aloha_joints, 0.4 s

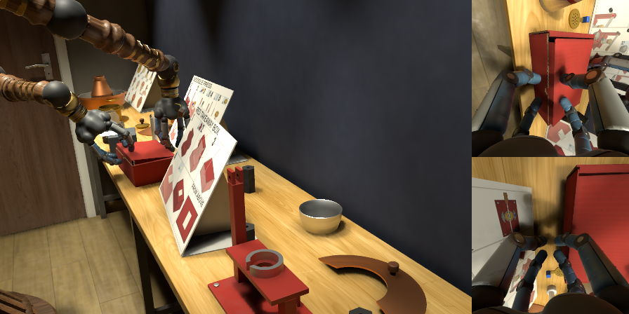R joints -2 63 -94 31 78 -65 -98, 798 6 73, -1 0 -100, -71 70 0, 26, tips 0 -23 179, 24 1 180, 0 23 179, -23 0 179. L joints 49 27 -111 102 -9 -77 -65, 602 -3 89, 60 1 -80, 54 72 42, 59, tips 0 39 178, 40 0 179, -1 -40 179, -41 2 179. Torso joints 530. Base. Camera 346 -1495 566, 39 86 -34, 90 -44 -6
[0.848, 0.478, -1.932, 1.778, -0.163, -1.344, -1.127, 0.30, 0.000, 0.039, 0.178, 0.040, 0.000, 0.179, -0.001, -0.040, 0.179, -0.041, 0.002, 0.179, -0.038, 1.097, -1.642, 0.547, 1.366, -1.138, -1.713, 0.14, 0.000, -0.023, 0.179, 0.024, 0.001, 0.180, 0.000, 0.023, 0.179, -0.023, 0.000, 0.179, 0.530, 0.000, 0.000, 0.000]

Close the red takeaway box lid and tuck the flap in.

[0.832, 0.472, -1.910, 1.743, -0.130, -1.333, -1.140, 0.31, 0.000, 0.040, 0.178, 0.040, 0.000, 0.179, -0.001, -0.040, 0.179, -0.037, -0.002, 0.178, -0.037, 1.096, -1.643, 0.550, 1.365, -1.135, -1.711, 0.14, 0.000, -0.023, 0.179, 0.023, 0.001, 0.179, 0.000, 0.023, 0.179, -0.023, 0.000, 0.179, 0.530, 0.000, 0.000, 0.000]
